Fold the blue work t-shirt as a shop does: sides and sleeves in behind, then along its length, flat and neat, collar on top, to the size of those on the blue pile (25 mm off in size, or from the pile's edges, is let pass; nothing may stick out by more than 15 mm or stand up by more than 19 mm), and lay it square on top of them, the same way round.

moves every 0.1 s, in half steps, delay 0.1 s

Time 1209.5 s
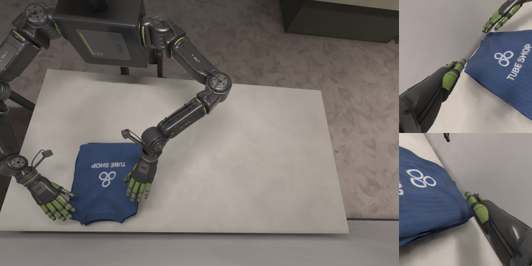C571 R378721246518596481563474427029t556604574i527643596m504654602r482645598l460623585e323663338 L463697267500600500540500591029t555396575i527357597m504347602r482355598l460377585e531647340

R491448533515516512500
R488448540516518510500e483420507 Le496500499
R487448544514518509500
R487448544514516509500
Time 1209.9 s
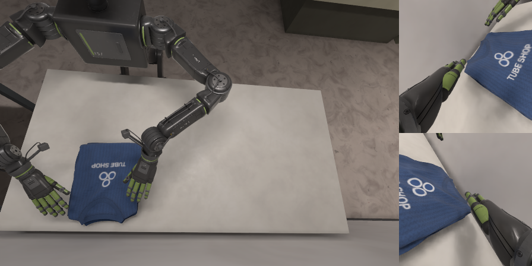C571 R375710254508599489554487417029t556604574i527643596m504654602r482645598l460623585e319645340 L463697266500600500540500591029t555396575i527357597m504347602r482355598l460377585e531647340

R487450542514514509500
R488452540512512508500
R489456538511512506500
R491464531509510505500
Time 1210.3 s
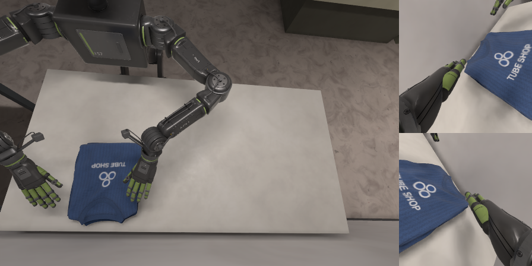C571 R372700262502600498546497411029t556604574i527643596m504654602r482645598l460623585e315636344 L463697266500600500540500591029t555396575i527357597m504347602r482355598l460377585e531647340

R496480518
hold
hold
hold
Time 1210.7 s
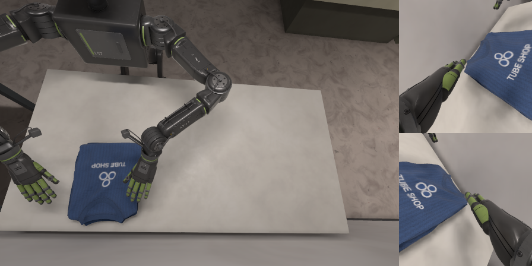C571 R371698265500600500544500410029t556604574i527643596m504654602r482645598l460623585e315635345 L463697266500600500540500591029t555396575i527357597m504347602r482355598l460377585e531647340

hold
hold
L501496504
hold
hold
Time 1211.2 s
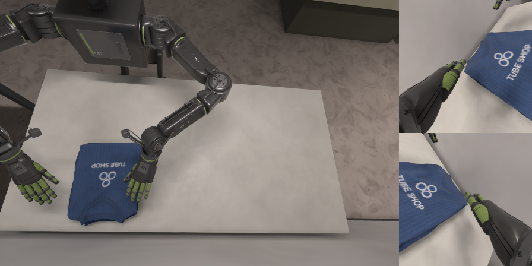C571 R371698265500600500544500410029t556604574i527643596m504654602r482645598l460623585e315635345 L463697267500600500540500591029t555396575i527357597m504347602r482355598l460377585e531647340

L499498502
Lt504503501i500502502m500500501
Lt520521513i498510511m500507508r501503503l500500501
Lt521550531i496522519m500522517r502511510l502503504
Lt497577544i495530521m500530518r504520515l505508509
Lt452589538i497521514m500531514r504524516l509514513
